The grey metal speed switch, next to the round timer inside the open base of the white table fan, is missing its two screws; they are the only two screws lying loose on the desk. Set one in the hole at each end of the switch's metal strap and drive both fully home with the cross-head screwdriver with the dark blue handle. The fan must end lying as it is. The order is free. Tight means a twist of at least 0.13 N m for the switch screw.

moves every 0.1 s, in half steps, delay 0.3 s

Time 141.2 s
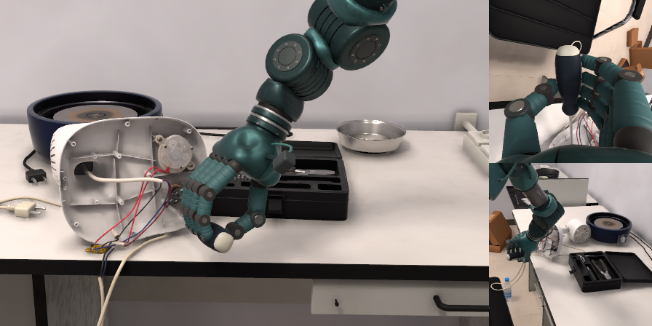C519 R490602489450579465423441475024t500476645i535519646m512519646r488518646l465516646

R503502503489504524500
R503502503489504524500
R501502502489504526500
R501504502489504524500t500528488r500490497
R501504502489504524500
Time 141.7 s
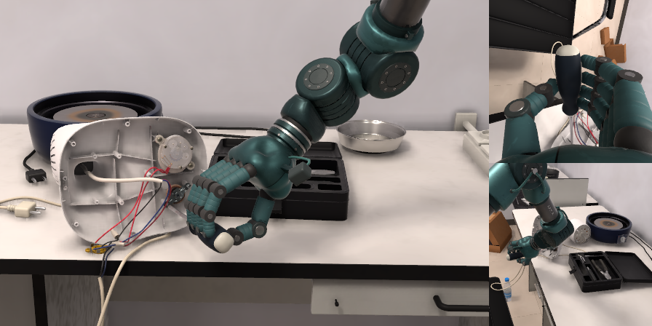C519 R490603489435564460436425484024t500476645i535519646m512520646r488518646l465515646

R503502503489504524500
R503502503489504526500
R501502502489504526500
R499504502489504524500
R501504502489504524500
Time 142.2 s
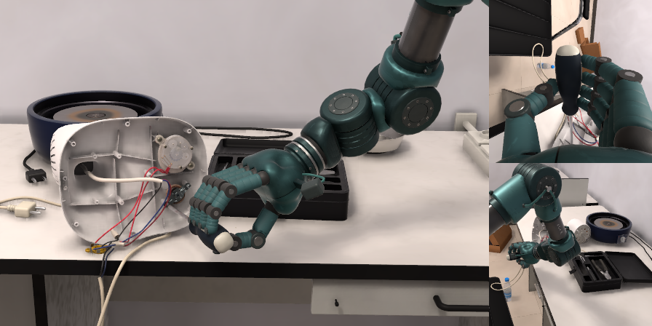C519 R490603490421543457455411495024t500476645i535519646m512520646r488518646l465515646

R501504502490504522500
R501502502494502515500
R499500502498500508500
hold
hold
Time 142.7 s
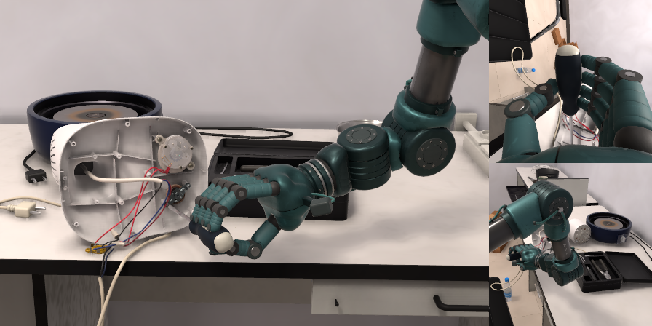C519 R490603490414527457469405502024t500476645i535519646m512520646r488518646l465516646

R500500500
R501500498
R501500496
hold
hold
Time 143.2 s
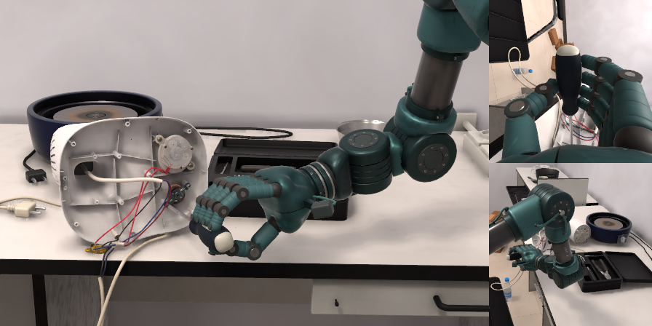C519 R491603489414526456470405503024t500476645i535519646m512519646r488518646l465515646

hold
R498498499506498487500
R498496499511496474500
R498494499515494469500
R498496499515494469500
R496496499515494467500
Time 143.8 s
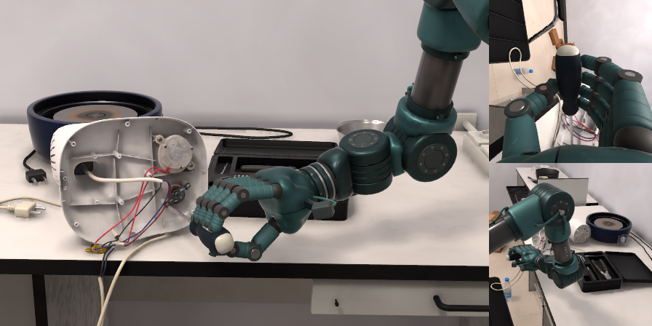C519 R490603489416532456465406500024t500476645i535519646m512519646r488518646l465515646

R498496499515496467500
R498494499515496467500
R496494499515494467500
R496496499515494467500
R496496499515494467500
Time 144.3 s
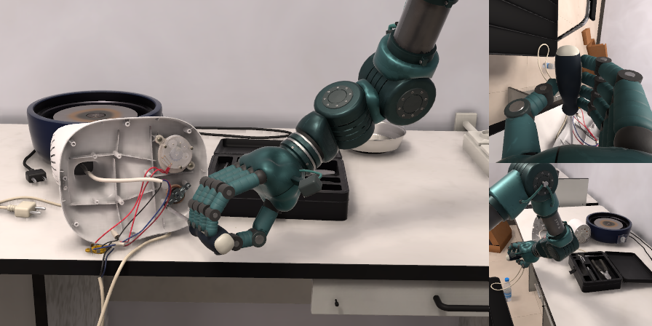C519 R490603489431560459440421486024t500476645i535519646m512519646r488518646l465515646

R496496499517496467500
R494496498517496467500
R494498498515494469500
R494498498515494469500
R494498498515494467500
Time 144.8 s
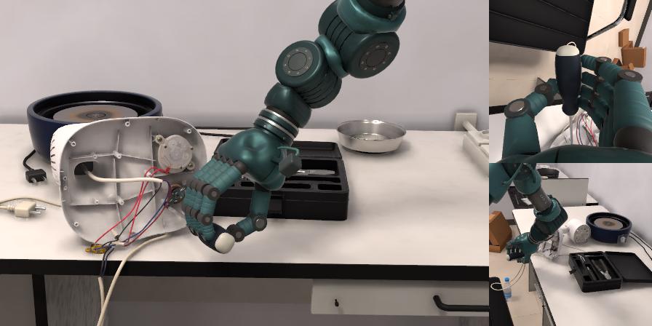C519 R490603489457584467419447473024t500476645i535519646m512519646r488518646l465516646

R494498498515496467500
R495500496515496467500
R497498497515494467500
R494498498515494467500
R494500498517494467500
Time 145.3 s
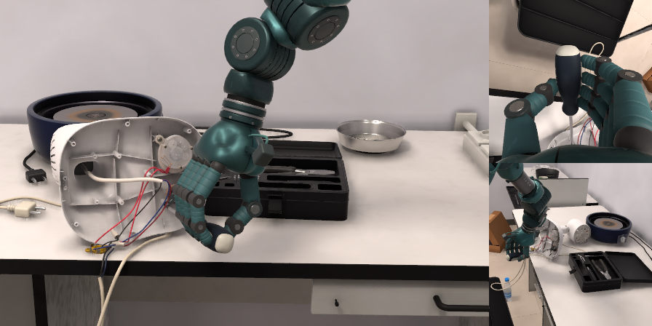C519 R489603489481595476410473465024t500476645i535519646m512519646r488518646l465516646

R495502496517494467500
R495502496515494467500
R495502496515494467500
R494502498515494469500
R496502499510496480500
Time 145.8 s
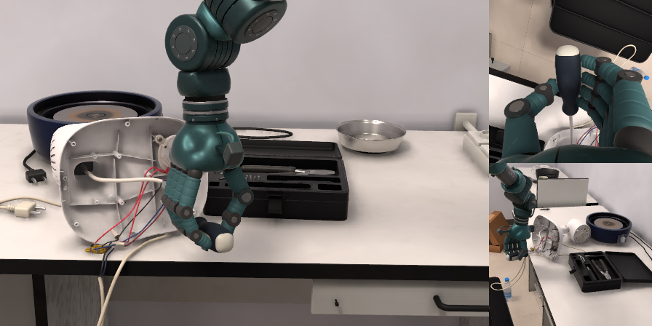C519 R489602488510599489409505459024t500476645i535519646m512519646r488518646l465516646

hold
hold
hold
R499500502
R499500504
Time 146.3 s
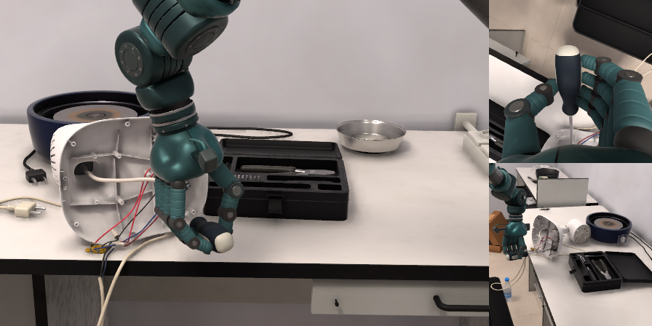C519 R488603488528596497413524457024t500476645i535519646m512520646r488518646l465516646

hold
R499500504
R500498506497502510500
R500498506493504519500
R502498507489504524500
R503500505489504524500
R503498505489504524500
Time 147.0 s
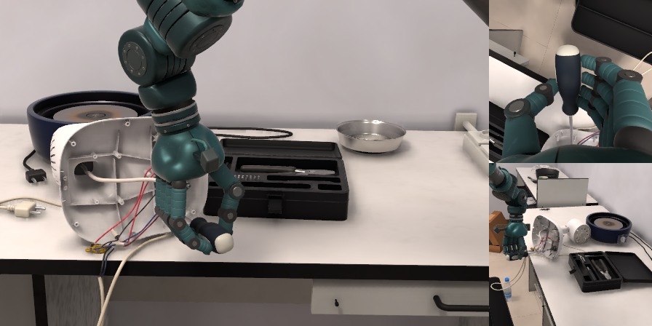C519 R488602489522597495411518458024t500476645i535519646m512519646r488518646l465516646

R501498504489504524500
R501498504489504524500
R503498505489504524500
R503500505489504524500
R503500503489502524500
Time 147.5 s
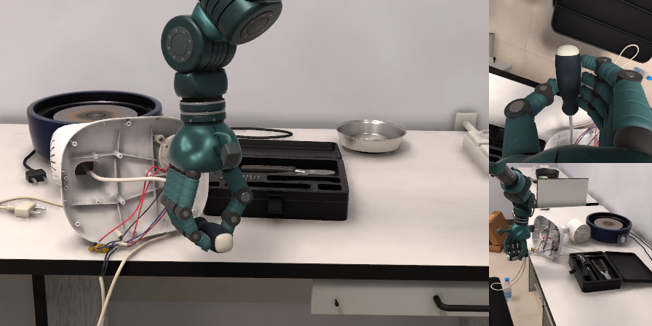C519 R488602489502599485408496460024t500476645i535519646m512520646r488518646l465515646

R503500503489502526500
R503498505489504526500
R503500505489504524500
R503500503489504524500
R501500502489504524500
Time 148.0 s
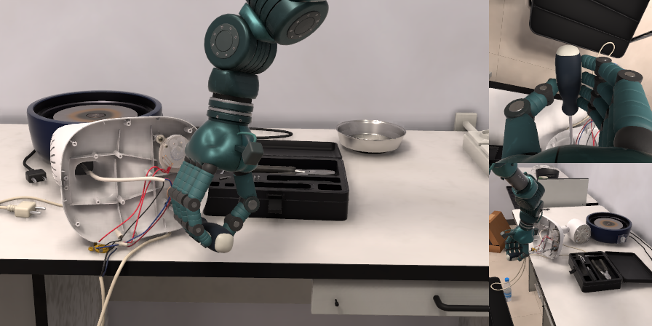C519 R489602489481595476411473464024t500476645i535519646m512519646r488518646l465515646

R503500505489504524500
R503502505489504524500
R503502505489504524500
R503500503489504524500
R503500503489504524500
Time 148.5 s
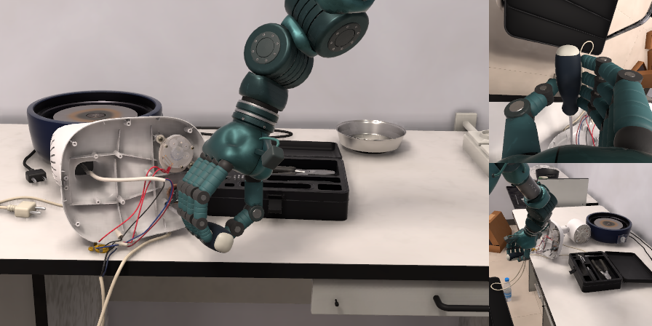C519 R489603489462587469417453471024t500476645i535519646m512519646r488518646l465515646

R501502504489504524500
R501502504489504524500
R503502503489504526500
R503502505489504526500
R501502502489504524500
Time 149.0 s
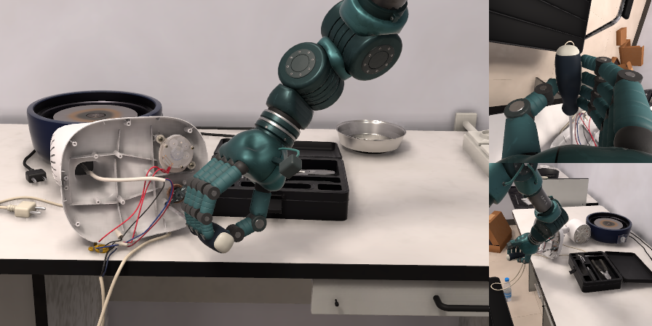C519 R490603489444574463427434479024t500476645i535519646m512519646r488518646l465515646

R501502502489504524500
R503502505489504524500
R503502505489504524500
R501502502489504524500
R501504502489504524500
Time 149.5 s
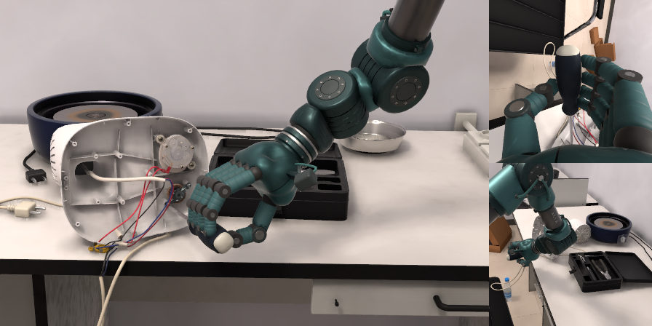C519 R490603489429557458442419488024t500476645i535519646m512519646r488518646l465515646

R501504502489504524500
R501502502489504524500
R501502502489504524500
R501502502489504524500
R501502502493502517500
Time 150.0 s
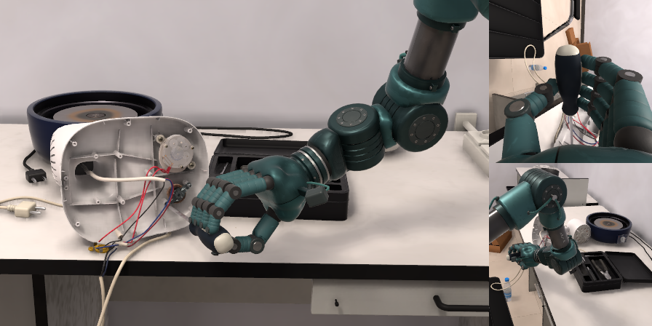C519 R490603489418537457460409498024t500476645i535519646m512519646r488518646l465515646

hold
hold
R500498500
R501498498
R501498496
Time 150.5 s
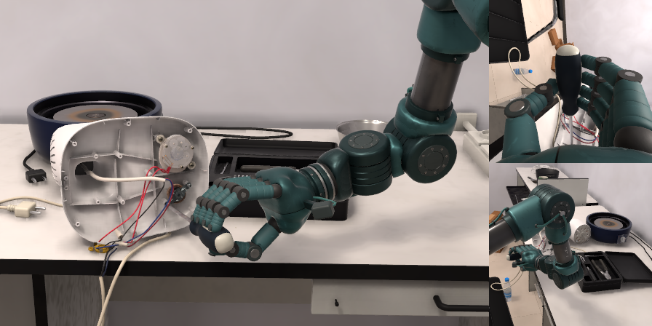C519 R491603489414526456470405503024t500476645i535519646m512519646r488518646l465515646

hold
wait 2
R500498500506498487500
R498496499511496474500
R498494499515494467500
R498496499515494467500
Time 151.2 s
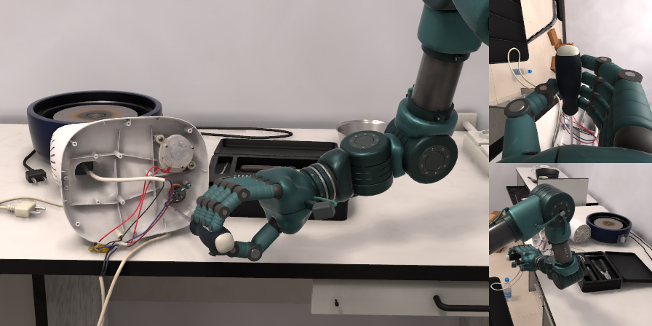C519 R491603489415529456467405502024t500476645i535519646m512519646r488518646l465515646

R498494499515494469500
R496494499515496467500
R496496499515496467500
R496496499517494467500
R498496499515494467500
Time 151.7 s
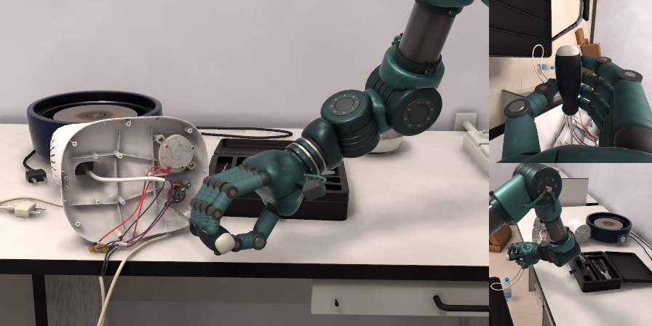C519 R491603489428554457445417489024t500476645i535519646m512519646r488518646l465515646

R496496499515494467500
R494496498515494467500
R494496498515496469500
R494496498517496469500
R496498499517494467500
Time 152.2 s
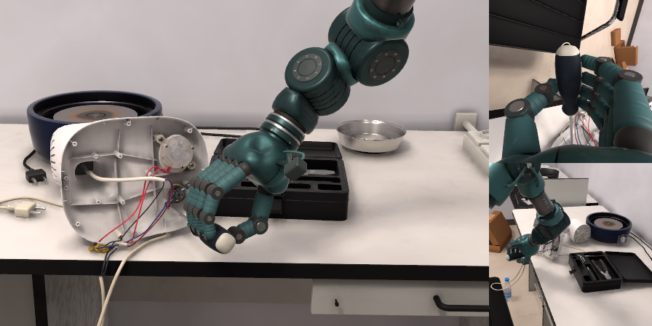C519 R490603489449578464424439476024t500476645i535519646m512519646r488518646l465515646

R494498498515494467500
R494498498515496467500
R495498496515496467500
R495498496515494467500
R494500498515494469500
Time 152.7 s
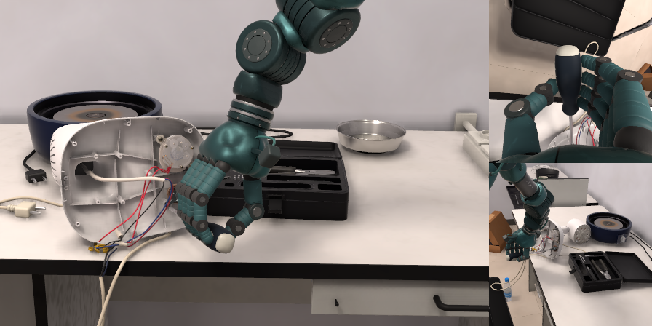C519 R489602489476593474412467466024t500476645i535519646m512519646r488518646l465515646

R494502498515494469500
R495502496515494467500
R495500496515494467500
R495500496517494467500
R497502497515494469500
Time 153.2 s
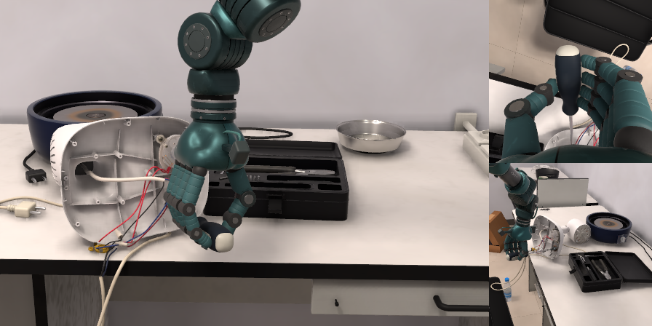C519 R489602488507599487409501459024t500476645i535519646m512519646r488518646l465515646

R497502497510496480500
hold
hold
R500502500
hold
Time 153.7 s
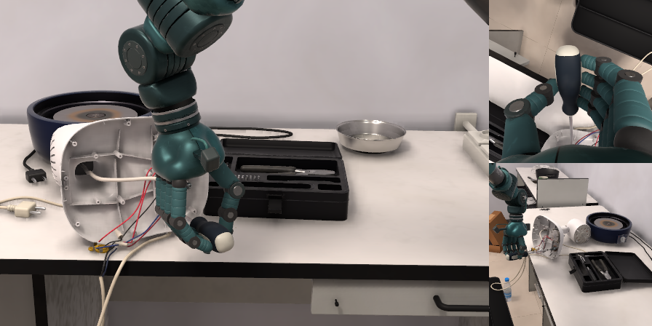C519 R488602488527596497413524457024t500476645i535519646m512519646r488518646l465516646

hold
R499500502
R501500504
R501498504
R499498504
R499500502495502509500i500488496
